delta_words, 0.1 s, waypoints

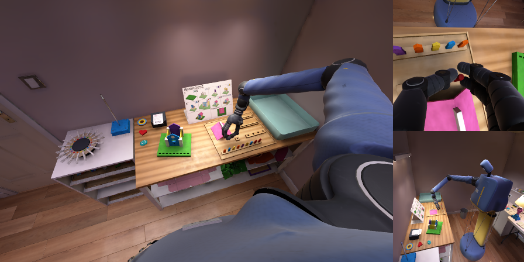R 223 822 626, -30 84 -45, -94 -35 -2, 1, tips 0 -13 176, 15 7 177, -15 14 178. Base. Head -22 50. Camera 911, 0 77 64, 100 0 0

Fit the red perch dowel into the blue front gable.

R left 114 down 1 near 39 tipaway 23 ccw 3 tipright 4 close 1t500503499i500501500m500495498 E501498
